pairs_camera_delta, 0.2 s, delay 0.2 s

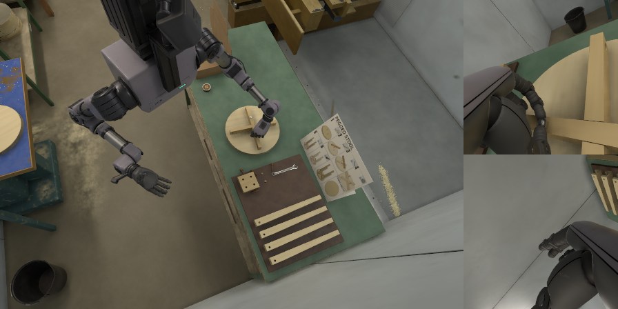R -310 115 1061, 53 -6 -84, 65 67 36, 96, tips 15 -12 123, 26 105 124, 5 106 125, -16 106 122, -40 102 103. L 153 -122 1682, -5 41 91, 61 -71 35, 1, tips 14 -35 108, 22 -56 110, 5 -45 63, -12 -42 56, -28 -40 51. Base. Camera 2409, 5 -40 -92

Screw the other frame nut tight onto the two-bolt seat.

R: position x=+0 y=+0 z=+0 thumb thumb_x=+0 thumb_y=+0 thumb_z=+0 ring ring_x=+0 ring_y=+0 ring_z=+0 | L: position x=-1 y=+0 z=+1 rotation rx=+0.0 ry=+5.4 rz=+12.5 grip=-1 thumb thumb_x=+5 thumb_y=-20 thumb_z=-12 index index_x=-1 index_y=+19 index_z=-13 middle middle_x=+0 middle_y=+0 middle_z=+0 ring ring_x=+0 ring_y=+0 ring_z=+0 little little_x=+0 little_y=+0 little_z=+0 | base forward=+0 left=+0 turn_left=+0.0
